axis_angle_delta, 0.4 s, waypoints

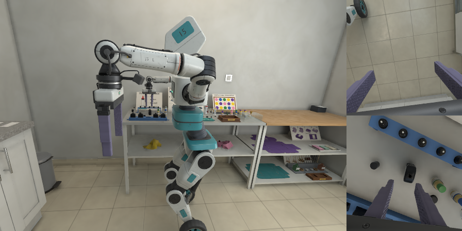R 328 -538 107, 0 1 -100, -96 -27 0, 45. L 386 600 244, 0 0 -100, 0 100 0, 128. Base. Camera 254 1079 469, -11 -96 -28, -99 10 4

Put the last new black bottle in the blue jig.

right position: -0.8 -1.7 0.0; rotation: -0.08 0.05 -1.00 5.1
left position: 0.0 0.0 0.0
